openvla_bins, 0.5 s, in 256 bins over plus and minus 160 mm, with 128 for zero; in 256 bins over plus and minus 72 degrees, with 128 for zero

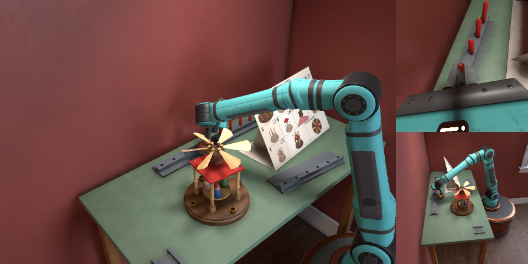R 99 -26 1619, 30 18 94, 93 18 -33, 13. Camera 961, -4 -83 -56

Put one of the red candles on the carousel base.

124 80 91 124 132 143 23
